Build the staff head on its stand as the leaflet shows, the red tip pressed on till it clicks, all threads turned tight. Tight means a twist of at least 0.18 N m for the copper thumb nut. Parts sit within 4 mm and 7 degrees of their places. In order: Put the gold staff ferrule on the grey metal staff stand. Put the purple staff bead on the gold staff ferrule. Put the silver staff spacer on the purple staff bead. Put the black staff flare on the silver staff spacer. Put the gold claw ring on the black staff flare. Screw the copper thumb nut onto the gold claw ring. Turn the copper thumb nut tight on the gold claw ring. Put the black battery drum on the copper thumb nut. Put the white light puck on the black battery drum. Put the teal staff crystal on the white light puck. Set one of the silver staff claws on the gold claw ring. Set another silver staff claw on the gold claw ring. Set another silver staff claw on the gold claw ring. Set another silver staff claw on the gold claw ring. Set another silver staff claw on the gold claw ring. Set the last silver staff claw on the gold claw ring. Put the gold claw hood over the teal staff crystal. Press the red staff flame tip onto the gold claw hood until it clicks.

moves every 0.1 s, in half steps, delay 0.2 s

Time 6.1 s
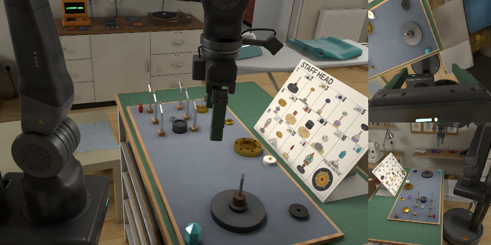C531 R512582394500600500500500400110e425509423

hold
B499504505
B496515519
B491528536
R497498510 B487540551
B484547561
B483549564
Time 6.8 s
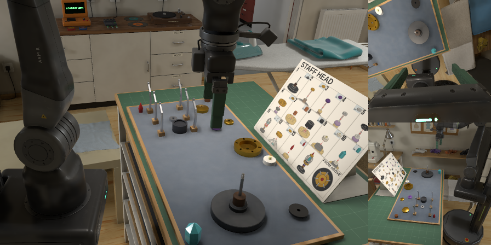C531 R511582415500600500509500400110e421509435

B484546561
B487539552
B491528537
B495515519
hold
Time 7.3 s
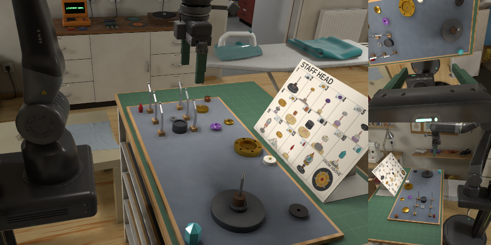C531 R501582459500600500529500404110e410509460

hold
hold
hold
hold
hold
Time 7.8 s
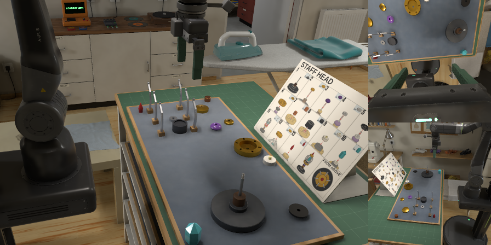C531 R501582460500600500530500405110e410509461

hold
R505512512
R515526529500500500460
R524542547500500500460
R531554560500500500460
R534562568500500500460
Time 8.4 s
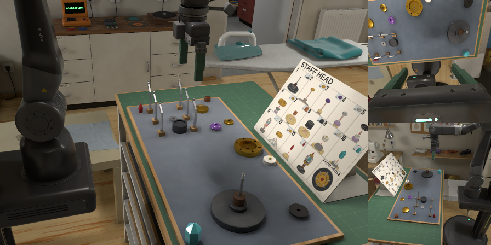C531 R504587465500600500530500405106e414509462

R536564570500500500476
R536564572
R536566572
R536566572
R536564572
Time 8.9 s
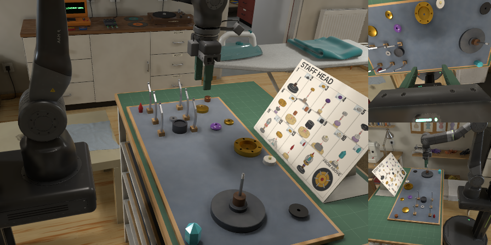C531 R514605484499600499530500405060e430512469

R536564572
R536566572
R538566572
R536564572
R536564570
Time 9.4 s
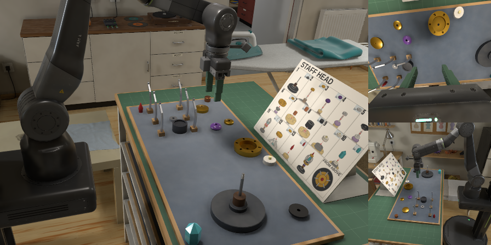C531 R523621502499600499530500405060e443517479

R536564570
R536564570
R534564570
R536564572
R536564570
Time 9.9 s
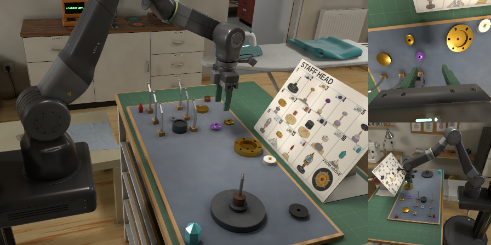C531 R535640523499600499530500405060e462532496

R533562566
R529558558
R522546541
R513534525
R505516510
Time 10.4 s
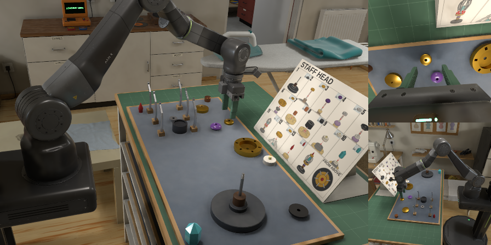C531 R543657539499600499530500405060e472547508

hold
hold
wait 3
R498496496
hold
R498496496
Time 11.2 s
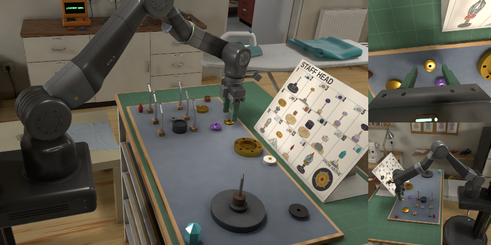C531 R544659541500600500530500405060e474549509

hold
R498498498
hold
R498506498
R500520498
R500528498
R500528498
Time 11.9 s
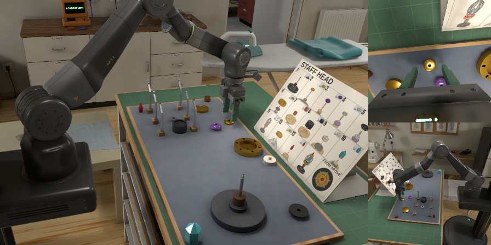C531 R544660540500600500530500405060e474550509

R498520498
hold
hold
R498498498500500500460
R498498498500500500460
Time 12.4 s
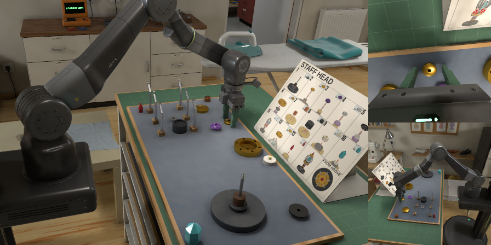C531 R544665540500600500530500405060e475552510

R498498498500500500460
hold
hold
R500498498500500498461
hold
R498498500
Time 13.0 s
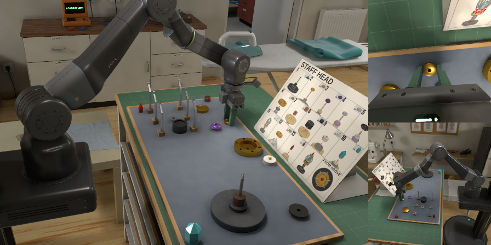C531 R544665540500600500530500405035e475552510

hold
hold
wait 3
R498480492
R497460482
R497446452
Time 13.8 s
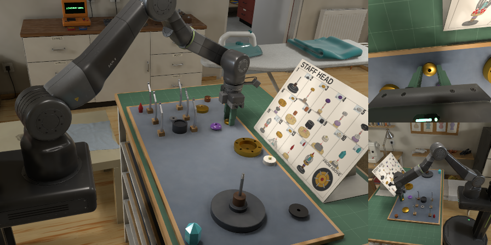C531 R544665540500600499530499405034e475552511

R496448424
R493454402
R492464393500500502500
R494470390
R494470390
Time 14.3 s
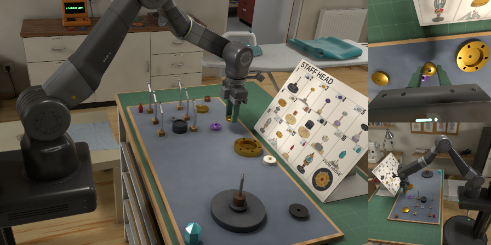C531 R543653523500600500530500405035e471541500

R492470389
R492470391
R492470391
R494470392
R494470390
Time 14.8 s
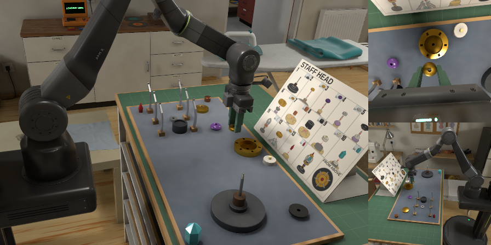C531 R541645494500600500530500405034e468532485

R492472389
R492470391
R492470391
R492470391
R492470391
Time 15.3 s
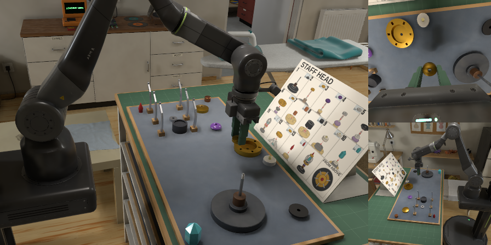C531 R539637464500600500530500405034e464526470

R494470394
R494472394
R493478398
R493486405
R494500432
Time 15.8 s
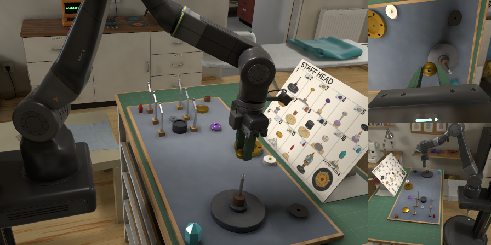C531 R538629433500600500530500405034e461524455

R494510460
R497510484
hold
R498498500
hold
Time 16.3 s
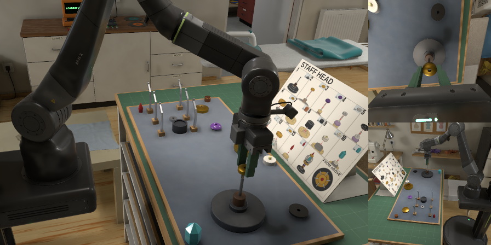C531 R537631422500600500530500405034e462525451

hold
hold
R496498504
hold
R496498504
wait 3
